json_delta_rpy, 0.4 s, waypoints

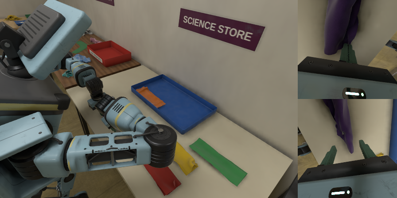R 415 -99 72, 35 15 -93, 94 -7 34, 70. L 411 102 13, 5 0 -100, -100 -4 -5, 2. Base. Camera 119 -638 714, 53 58 -62, 75 -66 2

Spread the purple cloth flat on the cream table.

{"right": {"position": {"x": 0.3, "y": 0.1, "z": -0.1}}, "left": {"position": {"x": 1.8, "y": 0.6, "z": -4.0}, "rotation": {"roll": 0.2, "pitch": -0.5, "yaw": 0.0}, "grip": 0.03}}
